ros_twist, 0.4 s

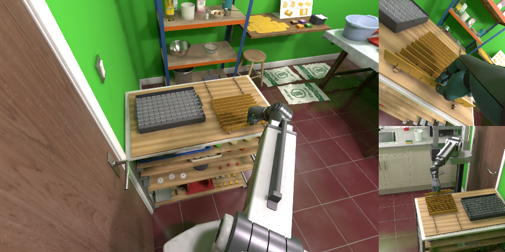R 585 -258 960, 7 0 -100, 100 6 7, 0, tips 14 41 122, 24 53 121, 7 55 122, -8 28 67, -16 31 58. Base. Head -10 50. Camera 29 157 1673, 63 -11 -77, -17 -99 0

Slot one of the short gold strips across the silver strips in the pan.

twist: {linear: {x: 0.000, y: 0.000, z: 0.036}, angular: {x: 0.00, y: 0.00, z: 0.00}}
gripper: {position: 0.000}
thumb: {thumb_x: 0.000, thumb_y: 0.000, thumb_z: 0.000}
index: {index_x: 0.000, index_y: 0.000, index_z: 0.000}
middle: {middle_x: -0.002, middle_y: -0.002, middle_z: 0.000}
ring: {ring_x: 0.000, ring_y: 0.001, ring_z: -0.007}
little: {little_x: 0.000, little_y: 0.000, little_z: 0.000}
cmd_vel: {linear: {x: 0.000, y: 0.000}, angular: {z: 0.000}}
head: {pan: 0.00, tilt: 0.00}
